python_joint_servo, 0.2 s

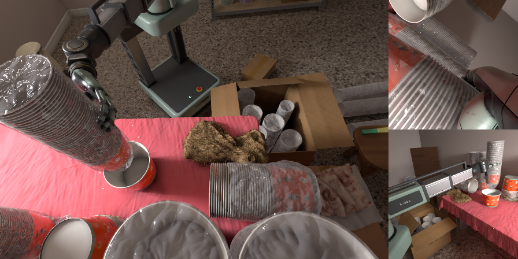R joints 52 100 127 127 -103 34 14, 652 -615 1095, 56 -83 3, 83 56 -1, 96, tips 16 -14 121, 22 116 117, 5 117 119, -12 116 116. Torso joints 488. Camera 1032 -534 1450, -43 23 -87, 66 74 -13
arm.servo_j([0.908, 1.737, 0.127, 0.127, -1.789, 0.594, 0.250])
arm.gripper.move(0.096)
arm.move_thumb(0.016, -0.014, 0.121)
arm.move_index(0.022, 0.116, 0.117)
arm.move_middle(0.005, 0.117, 0.119)
arm.move_ring(-0.012, 0.116, 0.116)
torso.move(0.488)

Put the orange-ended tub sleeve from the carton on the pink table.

arm.servo_j([0.912, 1.698, 0.125, 0.125, -1.718, 0.590, 0.169])
arm.move_thumb(0.011, 0.021, 0.124)
arm.move_index(0.021, 0.102, 0.121)
arm.move_middle(0.004, 0.103, 0.122)
arm.move_ring(-0.011, 0.110, 0.119)
